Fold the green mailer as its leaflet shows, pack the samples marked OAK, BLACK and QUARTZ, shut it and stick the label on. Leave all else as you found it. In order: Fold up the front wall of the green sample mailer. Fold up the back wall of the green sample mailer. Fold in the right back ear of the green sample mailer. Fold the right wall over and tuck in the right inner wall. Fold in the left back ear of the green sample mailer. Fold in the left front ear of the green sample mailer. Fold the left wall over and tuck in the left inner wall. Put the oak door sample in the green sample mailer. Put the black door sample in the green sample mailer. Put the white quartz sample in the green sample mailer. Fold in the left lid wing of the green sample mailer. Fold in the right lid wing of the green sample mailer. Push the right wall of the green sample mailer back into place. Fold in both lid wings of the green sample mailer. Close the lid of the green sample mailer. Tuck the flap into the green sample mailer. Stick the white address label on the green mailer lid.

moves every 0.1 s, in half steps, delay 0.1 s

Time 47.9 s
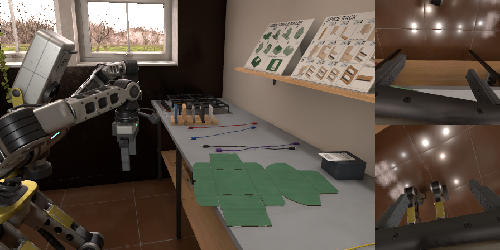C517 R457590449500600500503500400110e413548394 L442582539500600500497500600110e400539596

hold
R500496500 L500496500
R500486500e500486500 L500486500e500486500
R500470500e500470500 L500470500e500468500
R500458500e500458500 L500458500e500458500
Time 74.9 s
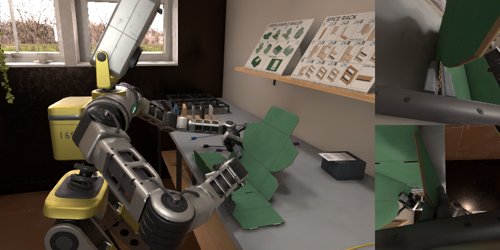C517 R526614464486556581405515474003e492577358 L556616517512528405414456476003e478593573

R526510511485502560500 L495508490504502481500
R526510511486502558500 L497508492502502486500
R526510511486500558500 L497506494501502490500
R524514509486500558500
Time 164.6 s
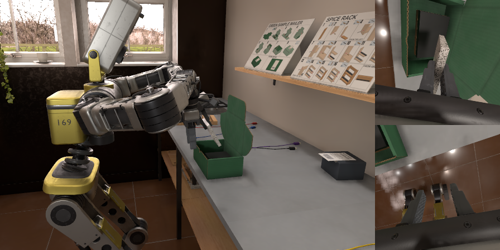C517 R505585472510599502518500402045e486538400 L522584523549587508585450515012e480537589

B500500512
B500500506
hold
hold
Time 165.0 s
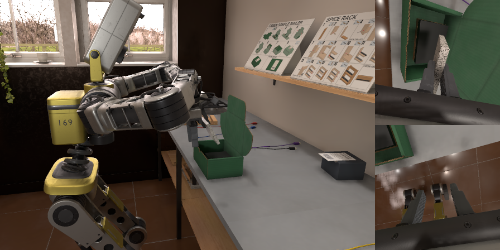C517 R506585476510599503521500402045e490538403 L521584527549587510585450518012e476537591

L537522502501500496500
L569546502502498489500
L561562502505498483500
L535562503505500477500
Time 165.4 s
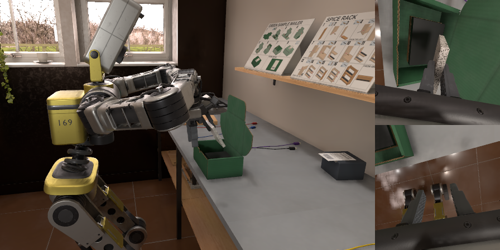C517 R506585476510599503521500402045e490538403 L528589527552585512583447519012e478540590

L519556504505500477500
L511548502502500480500
L508540500502500483500
L507530501504500487514
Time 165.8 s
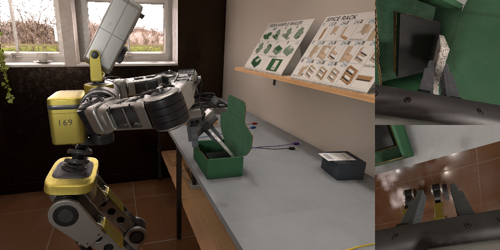C517 R506585476510599503521500402045e490538403 L534602528564575515573434517012e480548589

L506512500
L504498501500500500522
L504492501497500509500e499488501
L501494501496500516516e499488501
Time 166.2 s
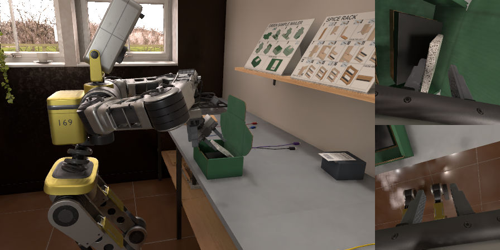C517 R506585476510599503521500402045e490538403 L535605528568571516570430516048e480550588

L497500500495500526500
L496508499492500531512
L496516499491500533500
L496522499492502531507
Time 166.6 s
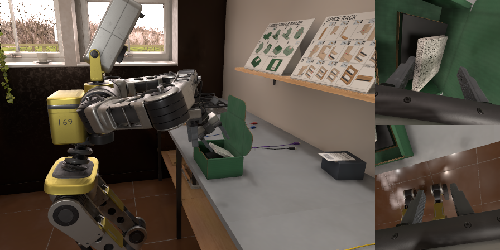C517 R506585476510599503521500402045e490538403 L535605528555583513581444518076e480549588

L496530499494502530500
L497534500494500524500
L500534500496498519500
L500530500498500514500
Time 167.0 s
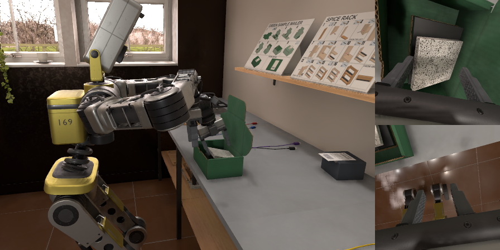C517 R506585476510599503521500402045e490538403 L534612528535593508591464520084e481552587

L496518499499500507500
L493504499
L494498500500500500500
hold
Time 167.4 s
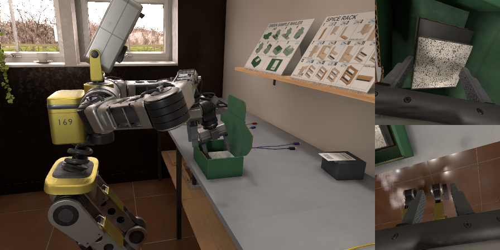C517 R506585476510599503521500402045e490538403 L534616528529596507593471521083e481555586

L500500500
hold
R506496505501494499500 L499496499499500501491
R541474533507466496500 L496470499497500509500
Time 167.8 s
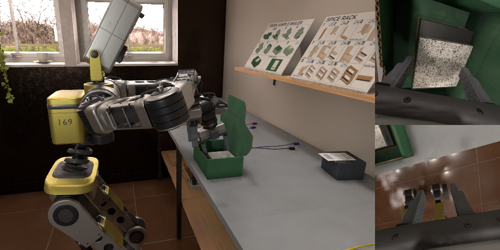C517 R506585476510599503522500402045e490538403 L533616528529596506593471521083e481555586

R576450563515436492497 L490442505496500516482
R590440576521420489500 L479424519491500519500e488462524
R591440575521418487500 L469416539486502517493e476462549
R590438576521418487500 L461412562483502512500e458470576
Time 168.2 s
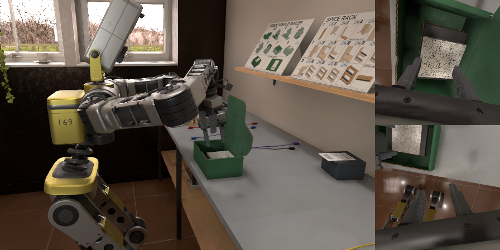C517 R522574489511597520565508424042e494537410 L530602531518598501596482522050e480550588

R589438575519418488500 L463416580480500506495e445476588
R583442572519424488500 L479426584480500503500
R576446566517430488497 L495438578479502502500
R565454553515440490500 L512454566480502503500
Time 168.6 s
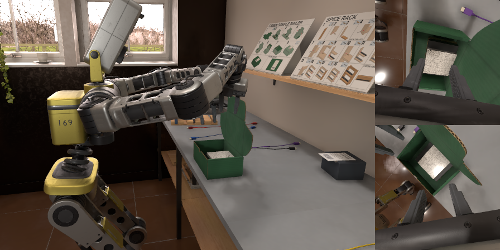C517 R541561504501593537596509474042e502537425 L524585547514598487597490523045e470544605

R547468541513454493500 L523472552486500503500
R538476530508466494500 L529482539489500503500
R535476527508468494500 L529486536487502502497
R535474530508468494500 L529486536487502502500
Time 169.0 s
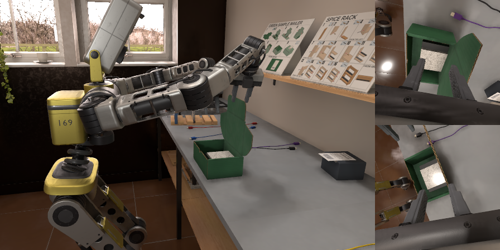C517 R551554513492590544600505508039e506535443 L529578558511596475597495523045e465545610

R525482523505476494500 L538482544486500503500
R510492510 L550476555482502505500e514486483
L557474562479502505500e523476470
L540480543484500502500
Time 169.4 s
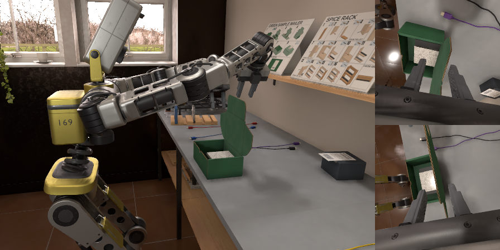C517 R555551517488588545597502522039e505531457 L538574569508592463598501522042e467545609

L515494517
L503500503
hold
R500502500500500500496 L500502500500500500494
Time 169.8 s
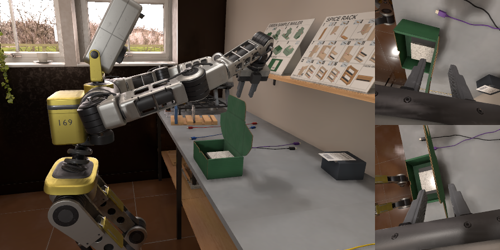C517 R555551517488588545598502522039e505531457 L542572573507591458598502522042e469543605

R496518510 L501522493
R492538523501500499491 L502546483501500499494
R491550530e509526484 L504562479501500496500
R490548529500498497486e505522486 L502562477501498496486
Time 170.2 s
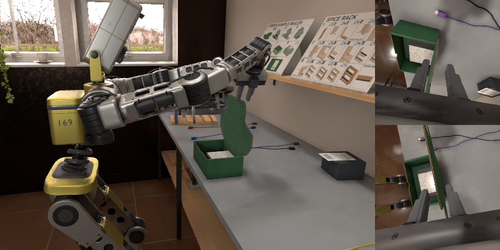C517 R554556520489588546598501522030e506534455 L542579570508591459598501522030e469545606

R492532520 L501540484
R496512507501500499484 L500514494500500500484
hold
hold
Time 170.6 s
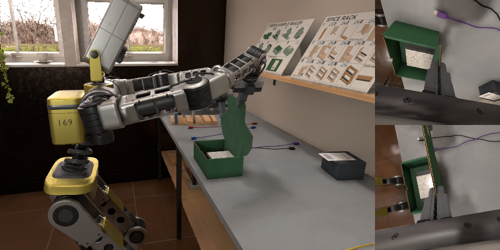C517 R552562523490588546597500522002e507538453 L542586568509591459597500522002e468550607

R497500500504500487500
R490502496508500469500
R483504495510500460500
R483506495510500457500
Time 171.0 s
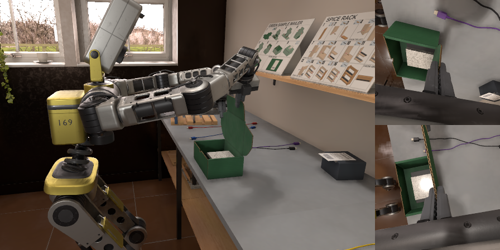C517 R551562523503587549596484522002e507539445 L542586568509591459598500522002e468550607

R483510495511500450500
R479512494514500442500e479514414
R479518494514498436500
R481520493514498436500
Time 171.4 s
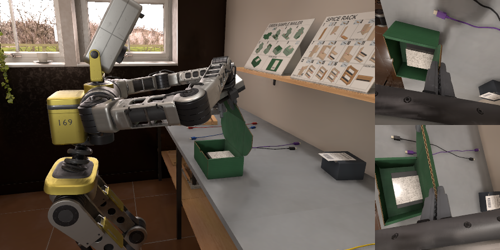C517 R546564522537574556582446518002e504542427 L542586568510591459598500522002e468550607

R484522493514498436500e479526447
R487526493512498440500
R490526496512498443500
R491526497512498443500e490596482 Le500498500
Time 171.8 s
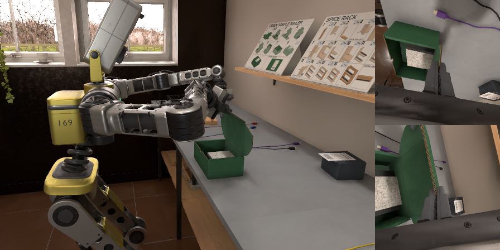C517 R542568521565543563547412511002e500548415 L542586568510591459597500522002e468550607

R496526499512500443500e483628489
R499526499514500444500e469638495
R500524500512500446500e456634500
R503522500511500447500e444628507
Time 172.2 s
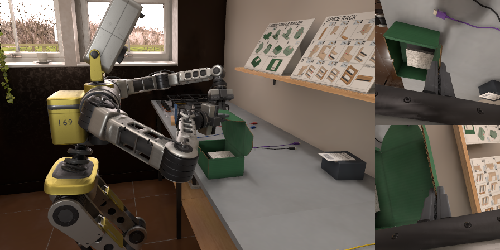C517 R541573521575504566505400501002e496574413 L542586568510591459597500522002e468550608

R503522500511500450500e437618515
R501516499508500469500e455576513
R499504499501502490500e485524505
R501492499495502517500
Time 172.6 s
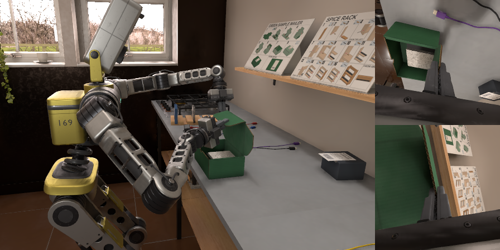C517 R541577521573479565477403494002e484597415 L542586568510591459597499522002e468550608

R501484499493502537500
R501480499491500544500
R504480498490500548500
R506478500489502553500
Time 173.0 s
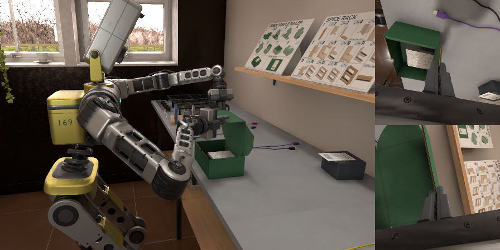C517 R541574521575504566505400501002e491586414 L542586568510591459597500523002e468550608

R508478500486502556500
R513480501486502558500
R513480501486504561500e532444539
R508486500490502543500e521474533
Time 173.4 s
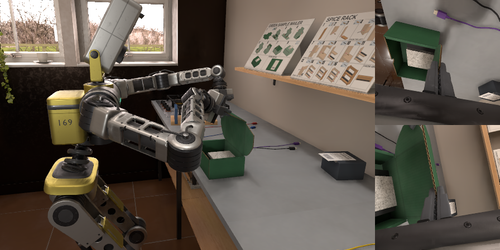C517 R542568521564543564547412511002e499568416 L542586568509591459597500523002e468550607

R503496500496502519500e509496520
hold
hold
R500504500500502500523
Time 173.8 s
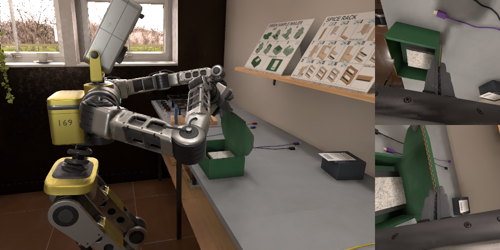C517 R543566521558553562558420514002e502565421 L542586568509591459598500522002e468550607

hold
hold
hold
R494492489499502504507
